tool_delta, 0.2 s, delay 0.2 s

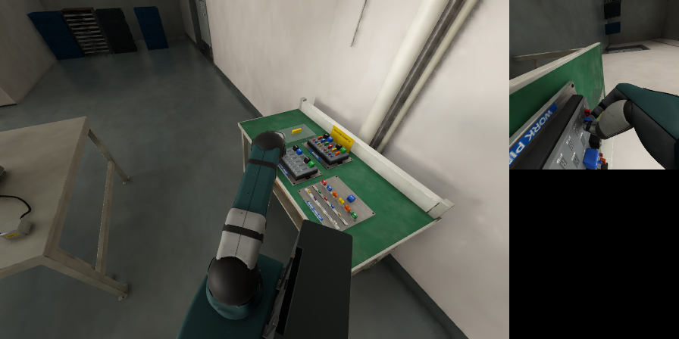R 177 747 863, 58 75 32, -40 -8 91, 0, tips 15 38 124, 16 53 126, 6 45 62. Base. Head -68 46. Camera 1618, 0 72 69, 100 0 0

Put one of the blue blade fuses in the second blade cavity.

R501499503500500500500t501508498i501491497m500500500 B500500500 E501500
